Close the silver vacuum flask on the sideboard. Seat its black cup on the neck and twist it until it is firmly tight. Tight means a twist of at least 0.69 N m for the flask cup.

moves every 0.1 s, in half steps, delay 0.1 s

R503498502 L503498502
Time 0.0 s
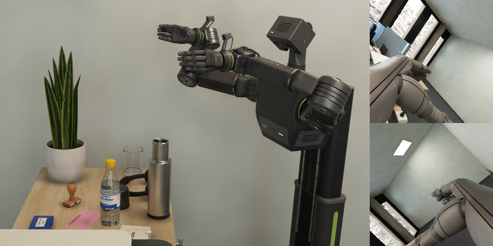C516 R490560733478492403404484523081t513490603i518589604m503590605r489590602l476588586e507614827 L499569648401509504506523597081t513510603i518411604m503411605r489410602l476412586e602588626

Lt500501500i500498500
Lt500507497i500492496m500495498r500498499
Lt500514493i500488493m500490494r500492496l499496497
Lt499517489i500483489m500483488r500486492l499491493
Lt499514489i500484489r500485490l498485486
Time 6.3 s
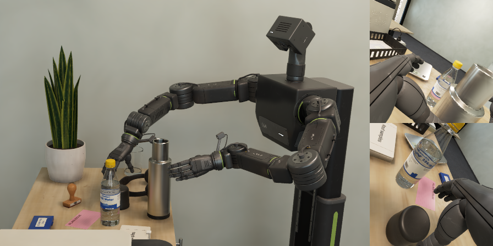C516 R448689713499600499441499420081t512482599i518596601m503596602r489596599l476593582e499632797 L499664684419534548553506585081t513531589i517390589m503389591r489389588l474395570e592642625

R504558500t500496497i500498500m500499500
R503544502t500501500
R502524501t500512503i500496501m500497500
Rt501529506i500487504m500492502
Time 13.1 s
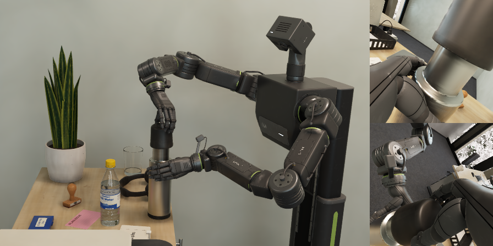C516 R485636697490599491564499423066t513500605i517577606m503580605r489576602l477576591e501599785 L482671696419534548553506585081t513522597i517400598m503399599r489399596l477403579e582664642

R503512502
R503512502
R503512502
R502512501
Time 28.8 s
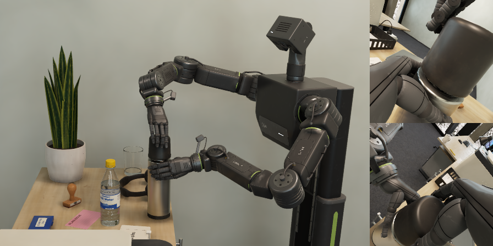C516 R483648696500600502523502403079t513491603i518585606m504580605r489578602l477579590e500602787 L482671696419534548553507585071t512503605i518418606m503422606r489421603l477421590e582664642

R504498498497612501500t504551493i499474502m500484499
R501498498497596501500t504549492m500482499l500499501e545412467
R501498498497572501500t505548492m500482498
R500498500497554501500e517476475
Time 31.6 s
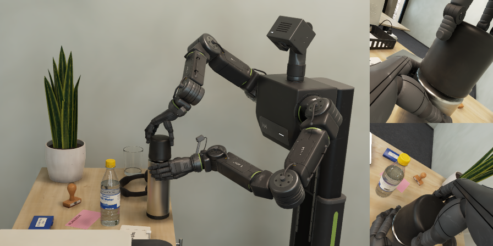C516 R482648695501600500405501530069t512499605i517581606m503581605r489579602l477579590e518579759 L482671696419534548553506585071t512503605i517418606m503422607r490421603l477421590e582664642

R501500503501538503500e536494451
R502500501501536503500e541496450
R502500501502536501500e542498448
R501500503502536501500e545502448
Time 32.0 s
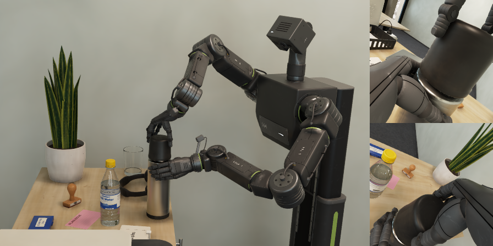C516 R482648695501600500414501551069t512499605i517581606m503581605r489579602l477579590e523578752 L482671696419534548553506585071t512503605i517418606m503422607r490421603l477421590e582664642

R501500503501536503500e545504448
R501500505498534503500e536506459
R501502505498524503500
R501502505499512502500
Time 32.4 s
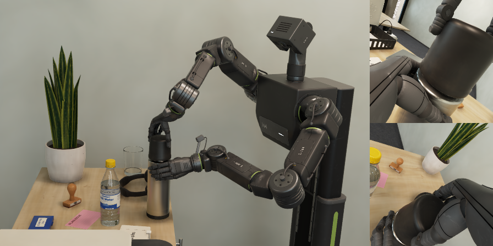C516 R482648695500600499427501568069t513499605i517581606m503581605r489579602l477579590e531578744 L482671696419534548553506585071t512503605i517418606m503422607r490421603l477421590e582664642

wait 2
Rt503547492m501481498
Rt502536497i499482502m501486499
R501500503502498501500t500512501i499494501m500495500
R501500503502496501500t500499500i500501500m500501500r500501500
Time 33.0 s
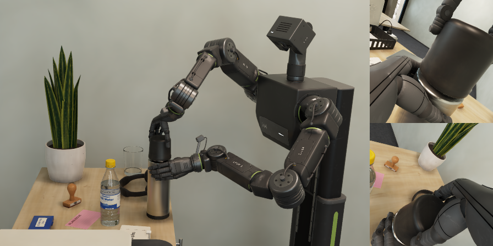C516 R482648695500600499431501572070t513499605i517581606m503581605r489579602l477579590e532578743 L482671696419534548553506585071t512503605i517418606m503422607r490421603l477421590e582664642

Rt500499500m500501500r500502500l500501499
Rt500499500i500501500m500502500r500503500l500502499
R502500501501498498500i500501500m500502500r500503500l500503499
R502498501501494498500t500496499i500504498m500507500r500507500l500506497
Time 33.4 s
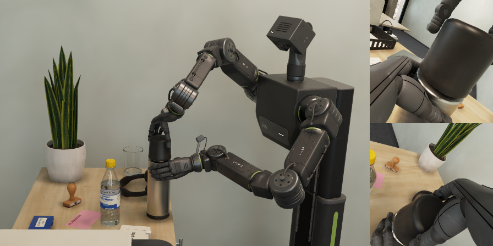C516 R482648695500600499430500571076t513495604i517585606m503583605r489580602l477579590e532578743 L482671696419534548553506585071t512503605i517418606m503422607r490421603l477421590e582664642

R502498501503476499500t499489496i500510494m500511497r500512498l500510494
R502500501502454501500t499489495i501511493r500511498e479482539
R502500504500424500500t499493497i501508495r500507498l499508495e449480574
R502498504498400499500t500498499i500501499e420492608
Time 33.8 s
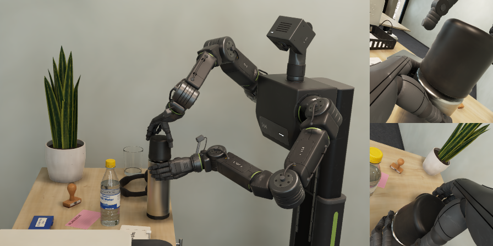C516 R482648695500600501421500562081t513487602i517593601m503593603r489592601l477587586e531577745 L482671696419534548553506585071t512503605i517418606m503422607r490421603l477421590e582664642

R503496502498386499500i500498502l499505496e416502622
R506496501498380499500i500497502e410530628
R506498501497380501500e409558630
R505498503497380501500i500499501
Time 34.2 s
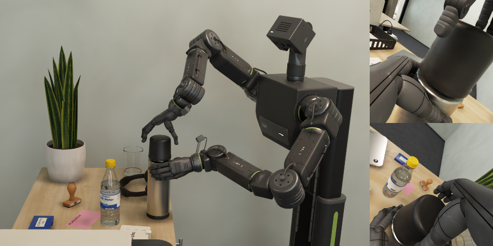C516 R483648695501600501400501502081t513485601i518595601m503594603r489594600l477591584e517576764 L482671696419534548553507585071t512503605i517418606m503422607r490421603l477421590e582664642

R501498505498382499500
R501498505498384499500
R501500505498394499500
R500500504497412501500
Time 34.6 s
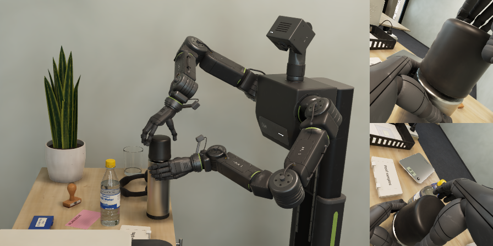C516 R483648695500600501423501436081t513485601i518594602m503594603r489594600l477591584e506586784 L482671696419534548553507585071t512503605i517418606m503422607r490421603l477421590e582664642

R500500504497444501500
R501500503498474499500
hold
hold
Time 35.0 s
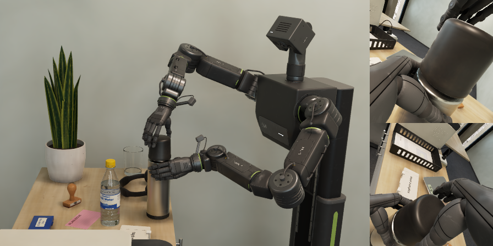C516 R483648696499600500455500411081t513485601i518594602m503594603r489594600l477591583e503593791 L482671696419534548553507585071t512503605i517418606m503422607r490421603l477421590e582664642

hold
R502500501500502500500t500502501i500496502m501498501r500497502l500495503
R502500501500504500500t500504503i500494503m501495503r500495502l500493504
R502500501500506500500r500495502e503492495
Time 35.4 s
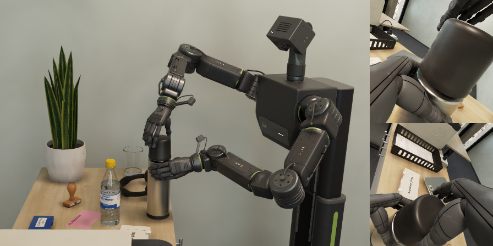C516 R483648696500600500455500411081t513486601i518592603m503593603r489593601l477588586e503593791 L482671696419534548553506585071t512503605i517418606m503422607r490421603l477421590e582664642

R502498501500506500500t500505502i500495502m500495502r500495501l500496502
R502498501500506500500t500506502i500496501m500495500r500495500l500495502 Li501519502m500516498r500508501
R502498501500508500500i500495501m500495500r500495500l500495502
R502500501500510500500i500496500m500495500r500495500l499494502
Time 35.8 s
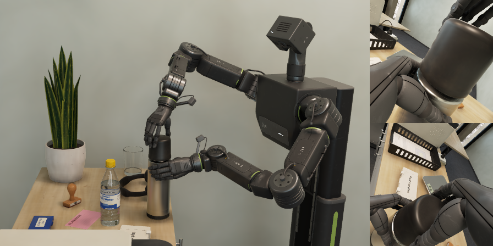C516 R483648696500600500452500413081t513491604i518585605m504587605r489586602l478578591e503591790 L482671696419534548553506585071t512503605i518418606m503422607r490421603l477421590e582664642

R503500502500514500500t500503500i500495500m500495500r500495500l499495501
R502498501500520500500t500501500i500496500m500495500r500495500l499497500
R502498501500528500500i500501500m500495500r500495500l500500499
R502498501500532500500t500510502i500496501m500498500r500496500l499509497
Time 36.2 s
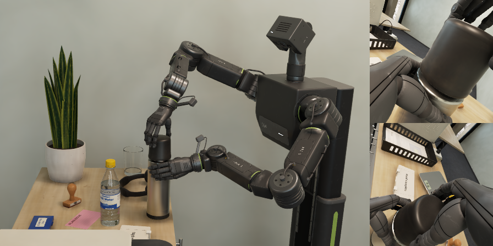C516 R483648696500600500443500418075t512494604i518581605m504582605r489580602l477569593e504590789 L482671696419534548553506585071t512503605i518418606m504422607r490421603l477421590e582664642

R503500502500534500500t501531502i499486501m500493500
R502500501500536500500t503548496i499475500m500488500e510480476
R502500501500536500500t504550493i499473499m500485499r500492500
R500500500502536501500t504548492i499472499m500484499l500503499
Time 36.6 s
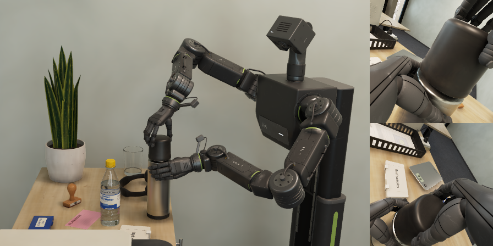C516 R483648696501600500428500431069t512500605i518580606m504582605r489578602l477575592e505587786 L482671696419534548553506585071t512503605i518418606m503422607r490421603l477421590e582664642

R500500500502536501500t504547492m500483499r501491500
R500500500499536502500
R500500500499534502500i498471498
R502500501500534500500
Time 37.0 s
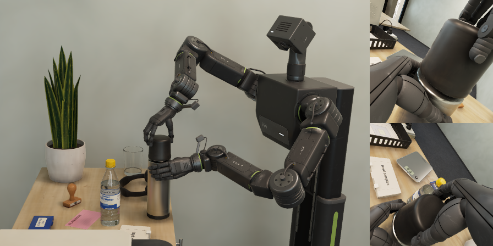C516 R483648695500600500414500448068t513500605i519580606m504581605r489577602l477577591e507584782 L482671696419534548553506585071t512503605i518418606m504422607r490421603l477421590e582663642

R502500501500536500500
R502500501500536500500e512490468
R502500501502536501500
R502500501502534501500
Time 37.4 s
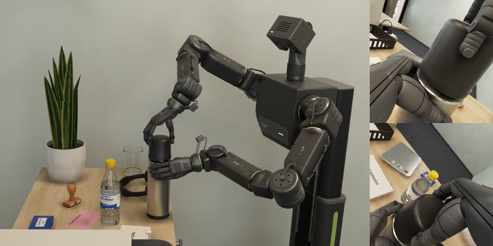C516 R483648695500600500405500468068t513500605i518580606m503581605r489577602l477577591e508583777 L482671696419534548553506585071t512503605i518418606m504422607r490421603l477421590e582663642

R502500501500534500500
R501500503500534500500
R501500503500536500500
R501500503500536500500
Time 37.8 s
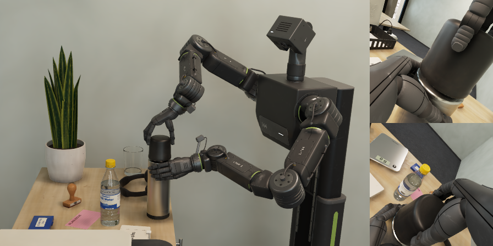C516 R483648695500600500401500488068t513500605i518580606m503581605r489576602l477577591e510582772 L482671696419534548553506585071t512503605i518418606m504422607r490421603l477421590e582664642

R502500501500536500500t501547492r501492500e520492463
R502500501500534500500e526484460
R501500503502534501500
R501500503500536500500e523490460
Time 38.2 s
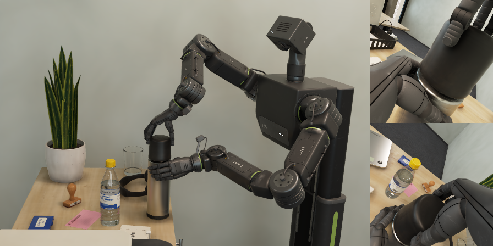C516 R483648695500600500400500509068t513500605i518580606m503581605r489577602l477577591e513581766 L482671696419534548553506585071t512503605i518418606m504422607r490421603l477421590e582664642

R501500503500536500500e525492459
R501500503500536500500
R501500503500534500500
R501500503500534500500e517506464
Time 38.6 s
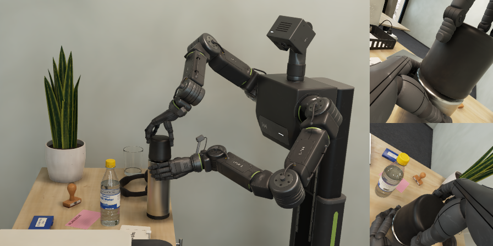C516 R483648695500600500405500531068t513500605i518580606m503581605r489576602l477577591e517579760 L482671696419534548553506585071t512503605i518418606m504422607r490421603l477421590e582664642

R501500503500534500500e527498458
R502500504500536500500e537494454
R502500504500536500500e538496453
R501502503500536500500e539500451
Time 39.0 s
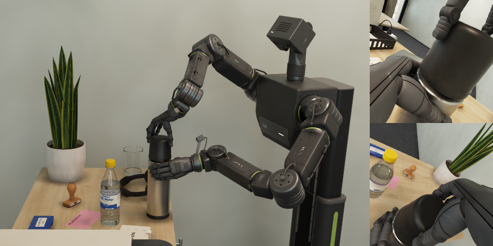C516 R483648695500600500413500550068t510500605i519580606m504581605r489577602l477577591e522578754 L482671696419534548553506584071t511503605i518419606m504422607r490421603l477421590e582664642

R501502503500534500500e539502451 Lt502458498i498519502r500507500
R501502503500528500500t508546493e532506458
R501500503500496500500e493504503 L501500503500500500500
Rt511546493i497473498
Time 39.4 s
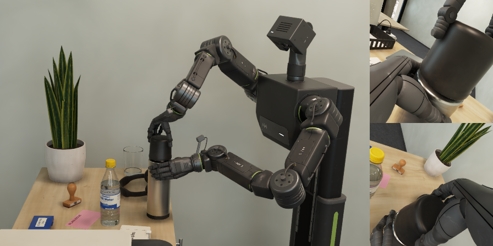C516 R482648695500600500423500564068t506500605i520579606m505581605r490578602l477577591e529577746 L482671696420534549554506584071t511503605i518418606m504422607r490421603l477421590e582663642

hold
Rt509547493 L500498504
hold
R502498501500504500500
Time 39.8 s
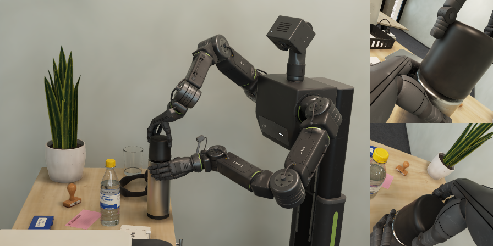C516 R482648695500600500419500558068t511500605i519579606m504581605r489577602l477577591e526577749 L482671696420534549554506584071t511503605i517418606m503422607r489421603l477421590e583663641

R501500503500508500500e503506490
R500500504500516500500e513506482
R501500505500520500500t509546493e518506474
R502500504500522500500e522508471
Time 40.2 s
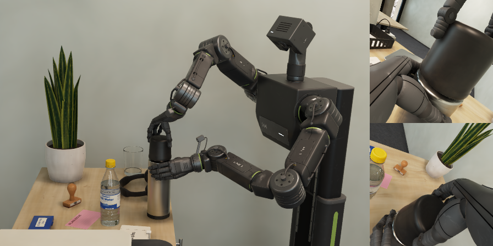C516 R482648695500600500421500562068t509500605i519579606m504581605r489577602l477577591e527577748 L482671696420534550555506584071t511503605i517418606m503422607r489421603l477421590e583663641

R502500504498522499500t512547493e521508473
R504500505497522501500
R503500507
Rt513546492i496472498
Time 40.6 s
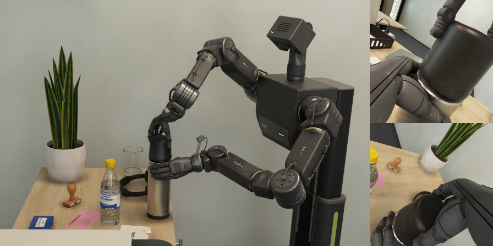C516 R482648695500600499428500570068t509500605i520579606m505581605r490577602l477577591e531577744 L482671696420534550555506583071t510504605i517418606m503422607r489421603l477421590e583663641

hold
R501502503500506500500 Lt505458498r500507500
Rt514546492m498484499
hold
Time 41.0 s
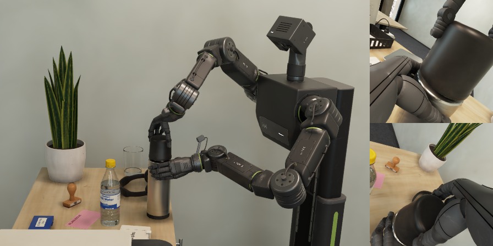C516 R482648695499600499429500571068t510500605i519579606m505581605r490577602l477577591e532577743 L482671696421534550555506583071t510504605i517419606m504422607r489422603l477421590e583663641

R502500504
L500500504498488499500
L500500504498482499500
Rt514546492 L501500505499476502500
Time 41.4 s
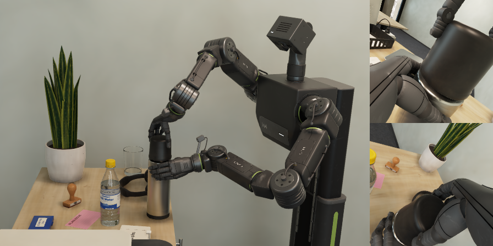C516 R482648695499600499429500571068t511500605i519580606m504581605r489577602l477577591e532578743 L482671696420534549554506584071t511504605i517419606m504422607r489422603l477421590e583663641

L501500505499474502500e485530537
L500498504500472500500
L500498504500474500500e487534546
L500498504500478500500
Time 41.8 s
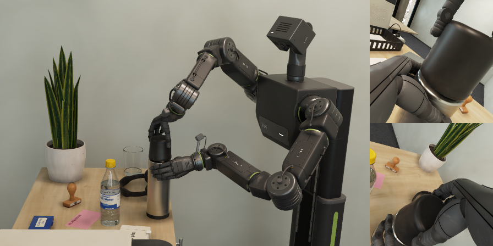C516 R482648696499600499429500570068t511500605i519580606m504581605r489577602l477577591e532578743 L482671696415534539544506590071t510504605i517419606m504422607r489422603l477421590e581667645

hold
hold
Ri496470498 L498500503497494501500t506457498r500507500
hold
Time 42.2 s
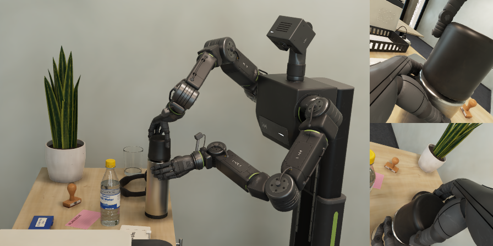C516 R482648696499600500429499571068t515500605i518581605m503581605r489576602l477577591e532577743 L483671696412534534538506592070t510503605i517420607m503422607r489423603l477421590e580670649

hold
R501498503500500500500 L501498503500500500500
Rt508545492i498469498
Rt504544492m501483499r502496500 Li500518501m499517497r500505500
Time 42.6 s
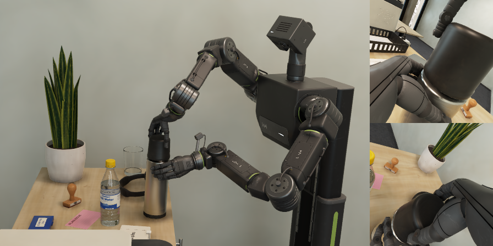C516 R482648696498600501429498570068t520501605i516581605m502581605r489575602l477577591e532578743 L483671696413534535539506592069t511502605i517420607m503422607r489423603l477421590e581670649

Rt502544493r502498500
R502498504500500500500t500544493r502497500 L501498503500500500500
hold
Rt499544493r502495500 Li500516501r501504500
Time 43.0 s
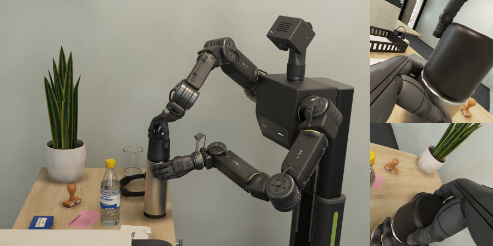C516 R482648696498600501428498570068t519501605i516581605m502581605r489576602l477577591e532577743 L483671696413534536540506591069t512502605i517421607m502422606r489423603l477421590e581670648

hold
Rt497544493m502484499
R502498504500500500500 L501498503500500500500
Rt496544493i500469499
hold
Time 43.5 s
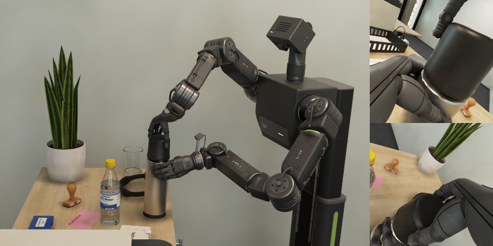C516 R482648696498600501428498570068t518501605i516581605m503581605r489576602l477577591e532577743 L483671696413534536540507591069t512502605i517420606m502422606r489423603l477421590e581670648

Rt494544493
R503500502498500499500t496527499i499481501m501490500r501497500 Lt502475501i500510501m500510499r500502500
R504500500497504498500t500505500i499497500m500498500r500499500 L501500503500498500500t500496501i500502500m500502500r500501500l500499500e499508509
R505502499496504495500t501500500i499501500m500501500r500501500 L498500503500496500500t500501500i500499500m500499500r500499500e501512514
Rt501499500i499501500m500501500r500502500l500502499 Lt500501500i500499500m500499500r500498500l500498499
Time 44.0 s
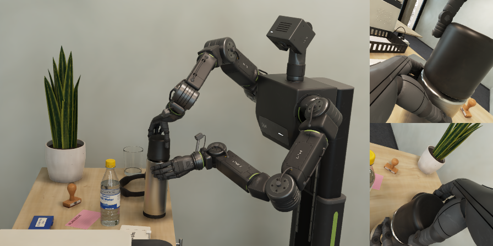C516 R482648696498600501429498570069t517500605i517581605m503581605r489576602l477577591e532578743 L483671696413534535540507592070t512503605i516420606m502421606r489423603l477421590e581670649

Rt501498500i499501500m500501500r500502500l500503499 Lt501500500i500498500m500498500r500497500l500498499
Rt500498500i500501500m500502500r500502500 Lt501501500i500499500m500498500r500497500l500497499
R500500500498492499500t498492499i500506499m500508500r500510500l500507497 L498500503502502501500t501507497i501493497m500489498r500492500l500493496
R499498502500468500500t497486495i501513495m500514496r501518496l499514492e484490528 L497500505503504507500t501516492i501485492m501484494r501483496l500489493e507510504
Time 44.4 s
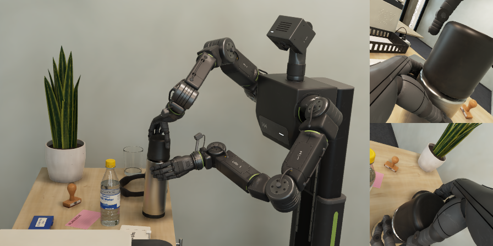C516 R482648695500600500430500571075t518497605i517585605m503584605r488579602l477579590e531578743 L482671696412534534538507592076t512506605i516416606m502419606r489420603l477418589e581671650

R498498503500444500500t496488495i501513494m500511496r501516496l499513492e466484554 L494500506506508513500t499514493i501483490m501484494r501483494l500487491
R499496506500428500500t497492496i501508495e448486576 L493500508507510516500t500508496i501490495l499489492
R499496506498422499500i501505497m500501499l499505496e437496586 L491500507507512516500t500502499i500497499m500496498r500495497
R497496505498422499500t499498499i500502498l499505496e437504586 L491500507507512516500i500501501m500499499e516514507
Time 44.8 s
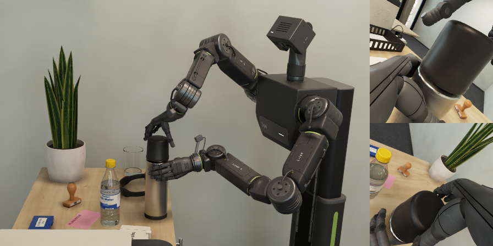C516 R482648695500600501413500550081t514484600i518596601m503597602r489596599l477590584e527575750 L481671696412528538542506591081t512521598i518400597m503401601r490402598l477407582e583673650

R495496504498422499500i500501499l499503498e444510583 L490502506507510516500r500499499l499497497e518520513
R498496503497424501500t499500499l499503498e448518580 L491502507507510516500e518524517
R498496503497434501500i500502498e453524572 L492502505506510513500e514520515
R500498504499458502500i500503498l500501499 L498500503504506509500e508512510
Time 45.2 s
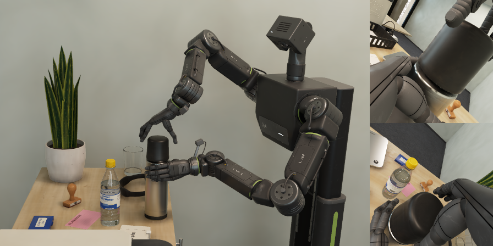C516 R481648696500600500400500504081t513482600i518595602m503597601r489597598l476593582e517576765 L479671697413518545547507588081t512520598i518401598m503400600r490400596l477405581e586676652

R501498503500482500500
Rt500499500
hold
hold
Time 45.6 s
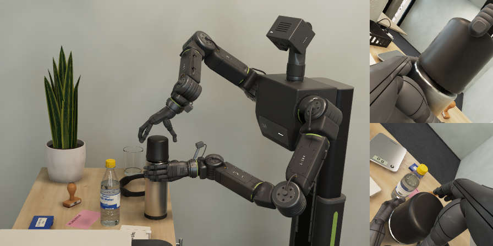C516 R481648696500600500401500486081t512483599i517595602m503597601r489597598l476594581e513578771 L478671698413514548549507587081t512520598i518401598m503400600r490400596l477405581e587677653

R501498498t500505503i500491504m500495503r500495503l500496503 Lt500496503i500504503m500505503r500504503l500509507
R502498497i500490504l500495504 L500498500t500495503e504508509
R502500492t500507504m500494503r500495503 L498498499i500505503m500505503r500505503l500508505e506512513
R502500492t500507503i500499500m500494502r500494502l500495503 Lt500494503i500507504m500505503r500506503l499499500e505512515
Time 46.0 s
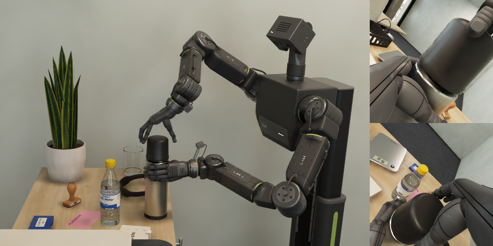C516 R481648696500600500401500486081t512485602i517587605m503593604r489594600l476591583e513578771 L478671698413514548549507587081t512518600i518403600m503404602r490403598l477413586e587677653

Rt500506502i500502499m500494501r500494501l500495503 Lt500492503i500506503m500505502r500505503
R503498499t500505501m500495500r500495500 Li500506503m500505502r500505502
R502498501500502500500t500508501m500495500r500495500l500499501 Lt500499500i500501500m500505501r500505501
Rm500495500r500495500 Lm500504501r500505501
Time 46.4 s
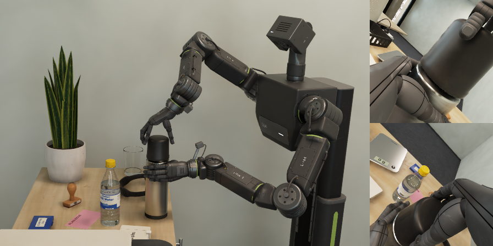C516 R481648694500600500401500486080t512493604i517584606m503586605r489587602l476586587e513579770 L478671697413514548549507587081t512511603i517409603m503410605r490409602l476414587e588679655

R502498501500502500500t500501500m500495500r500495500 Lm500506500r500506500
R503498502500502500500t500498500m500495500r500495500l501497502 Lm500505500r500506500
R503498502500504500500t500499500m501500500r500497500l501496502 Lm500505500r500505500
R503498502500506500500t501519501i500494501m500496500l500495502 L502498501m500505500r500505500
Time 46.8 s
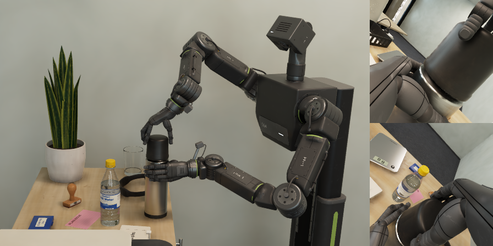C516 R481648694500600500401500487074t513496604i517584606m503581605r489581602l476585587e513579769 L478671697413514548549507587081t512512602i517412604m503416605r490416602l476413587e588679655

R502500501499510502500t502539497i500484502m500490500 Lm500505500r500505500
R502500501499516502500t503550490i500477502m500485500r500492501 Lm500505500r500505500
R502500501500520500500m500485499r500491501 Lm500505500r500505500
R502500501500524500500t503547489i499479501m500484499l500499501 Lm500505500r500505500
